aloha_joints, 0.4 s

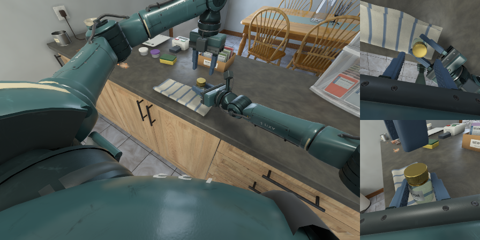R joints 77 -6 -105 59 -106 -6 12, 551 267 79, 36 91 -21, 93 -37 -1, 43. L joints 91 40 -75 75 87 -105 -144, 548 261 167, -1 0 -100, 2 -100 0, 60. Torso joints 427. Camera 93 45 441, 53 38 -76, 58 -81 0
[1.582, 0.692, -1.313, 1.314, 1.513, -1.836, -2.509, 0.54, 1.340, -0.105, -1.824, 1.024, -1.853, -0.103, 0.201, 0.39, 0.427]

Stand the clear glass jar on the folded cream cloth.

[1.556, 0.698, -1.316, 1.323, 1.500, -1.811, -2.510, 0.52, 1.338, -0.106, -1.824, 1.022, -1.856, -0.103, 0.204, 0.18, 0.427]
